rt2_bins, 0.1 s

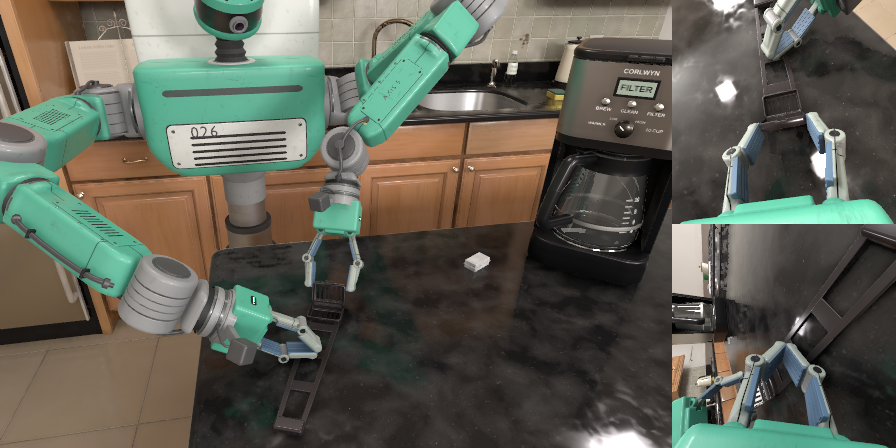R 620 73 17, 3 85 -53, 2 -53 -85, 0. L 505 123 37, 55 -23 -80, -40 -92 0, 54. Base. Camera 1084 8 460, -86 19 -47, 21 98 0

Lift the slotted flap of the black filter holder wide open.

0 128 128 130 128 128 128 255 128 128 128 128 128 128 146 128 128 128
